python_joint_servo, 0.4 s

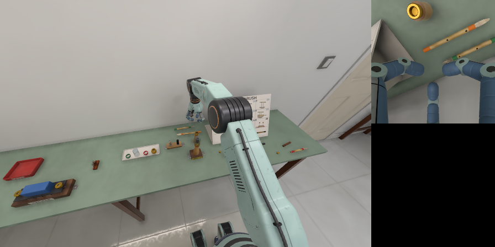R joints -1 49 50 -5 73 -26, 639 -13 134, -3 -8 -100, 88 46 -6, 30, tips 0 -23 132, 20 12 133, -20 11 132. Torso joints 246. Base. Camera 54 192 698, 70 -16 -70, -22 -98 0
arm.servo_j([-0.012, 0.850, 0.877, -0.090, 1.281, -0.446])
arm.gripper.move(0.030)
arm.move_thumb(0.000, -0.023, 0.132)
arm.move_index(0.020, 0.012, 0.133)
arm.move_middle(-0.020, 0.011, 0.132)
torso.move(0.246)
base.move(0.000, 0.000, 0.000)

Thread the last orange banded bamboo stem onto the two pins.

arm.servo_j([-0.043, 0.991, 0.732, -0.041, 1.257, -0.038])
arm.move_index(0.020, 0.011, 0.132)
arm.move_middle(-0.019, 0.011, 0.132)
